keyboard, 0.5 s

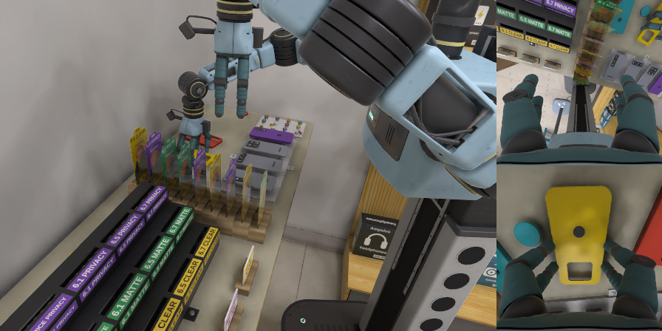R -132 548 921, 0 100 0, 40 0 92, 65, tips 19 -40 131, 19 41 131, -19 41 131, -19 -40 131. L -16 231 607, 0 100 0, -1 0 100, 112, tips 19 66 131, 19 -66 131, -19 -66 131, -19 66 131. Base. Camera 568, 4 53 85, 100 -7 0

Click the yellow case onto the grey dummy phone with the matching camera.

R> d32 r43 w1 e40 x15
